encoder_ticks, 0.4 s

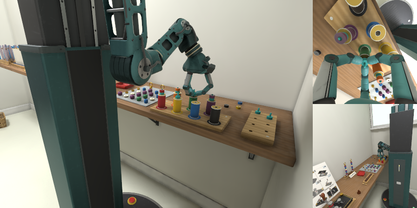R joints -87 -1 120 -37 -98 -125, 163 297 73, 0 0 -100, -94 -34 0, 12, tips 0 -15 135, 13 7 136, -12 7 135. Torso joints 715. Base. Camera 373 -322 278, -49 80 -36, 85 53 3
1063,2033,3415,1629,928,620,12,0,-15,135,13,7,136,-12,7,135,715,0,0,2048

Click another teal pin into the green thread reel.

1065,2026,3396,1632,949,634,0,0,-7,131,0,2,128,-1,1,128,715,0,0,2048
